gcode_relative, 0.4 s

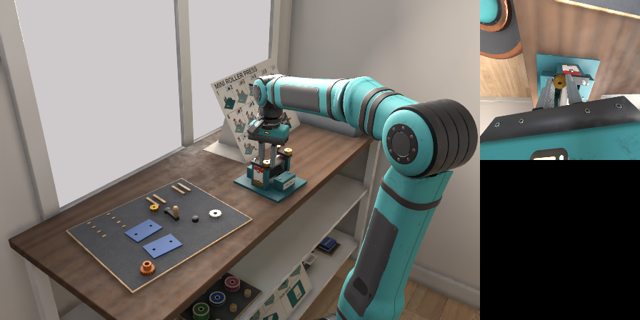R 403 -305 113, 0 0 -100, 100 2 0, 22. Camera 32 795 740, 34 -81 -47, -92 -39 2

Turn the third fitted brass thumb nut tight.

G91 G1 X-0.3 Y0.6 Z-0.2 A-0.1 B0.0 C-48.1 S12.3
